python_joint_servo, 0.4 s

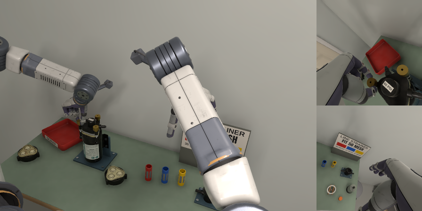R joints 105 53 -69 113 -101 98 -123, 514 -217 473, 0 0 -100, 100 0 0, 96, tips 15 -12 123, 21 106 124, 4 106 125, -13 107 122, -28 104 102. L joints 100 42 -114 100 72 -101 143, 545 302 208, 1 0 -100, -6 -100 0, 8, tips 14 -31 124, 16 -63 125, 7 -45 62, -10 -43 56, -22 -42 51. Torso joints 760. Camera 13 -544 875, 66 55 -52, 67 -74 6
right.servo_j([1.830, 0.927, -1.209, 1.973, -1.765, 1.703, -2.152])
right.gripper.move(0.096)
right.move_thumb(0.015, -0.012, 0.123)
right.move_index(0.021, 0.106, 0.124)
right.move_middle(0.004, 0.106, 0.125)
right.move_ring(-0.013, 0.107, 0.122)
right.move_little(-0.028, 0.104, 0.102)
left.servo_j([1.754, 0.735, -1.992, 1.743, 1.265, -1.768, 2.501])
left.gripper.move(0.008)
left.move_thumb(0.014, -0.031, 0.124)
left.move_index(0.016, -0.063, 0.125)
left.move_middle(0.007, -0.045, 0.062)
left.move_ring(-0.010, -0.043, 0.056)
left.move_little(-0.022, -0.042, 0.051)
torso.move(0.760)

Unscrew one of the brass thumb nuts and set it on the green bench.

right.servo_j([1.831, 0.926, -1.209, 1.973, -1.764, 1.703, -2.151])
left.servo_j([1.840, 0.948, -2.070, 1.997, 0.959, -1.412, 1.893])
left.gripper.move(0.011)
left.move_thumb(0.015, -0.028, 0.124)
left.move_index(0.017, -0.064, 0.125)
left.move_middle(0.007, -0.044, 0.063)
left.move_little(-0.021, -0.041, 0.051)
